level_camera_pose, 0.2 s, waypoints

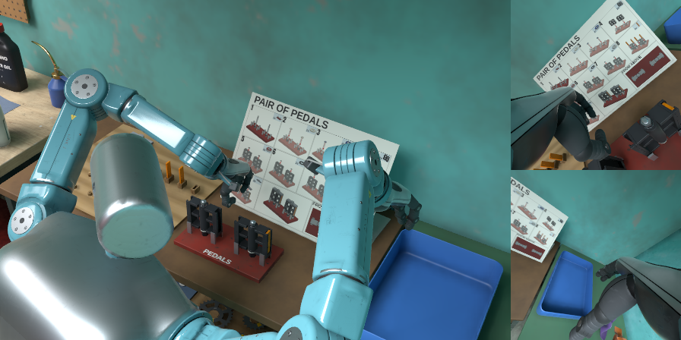R 221 706 756, 0 100 0, 83 0 56, 96, tips 15 -12 123, 21 106 124, 4 106 125. L -32 927 1110, 3 100 4, -54 4 -84, 16, tips 17 -25 107, 17 -68 107, 7 -43 73. Base. Camera 1067, 1 60 80, 100 -1 0
R555677439500600500583500556096t500500500i500500500m500500500 L492732527503600504446504416016t500500500i500500500m500500500 B500500500

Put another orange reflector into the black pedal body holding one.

R555676439500600500583500556096 L483733539502600504447504416016
